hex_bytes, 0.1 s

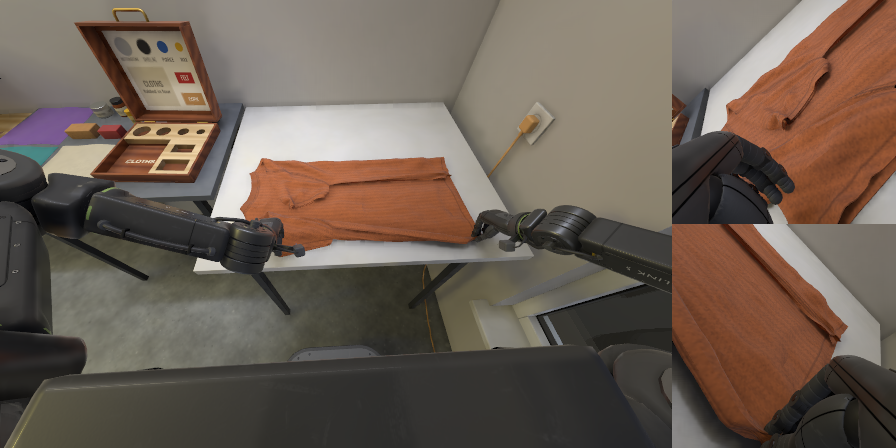R 379 518 308, 0 100 0, -19 0 98, 0, tips 13 31 106, 17 44 106, 3 43 106, -11 39 102, -23 40 92. L -142 493 271, 0 100 3, 12 3 -99, 36, tips 12 -15 104, 18 -63 105, 3 -64 105, -11 -64 102, -23 -66 92. Base. Head -3 56. Camera 1325, 0 83 56, 100 0 0

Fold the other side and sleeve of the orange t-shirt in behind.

7FB800803800800800FFF80080080080080080080080080080080080080080080080980781B80E8007CF8B8800800800800800800800800800800800800800800800800800800800800
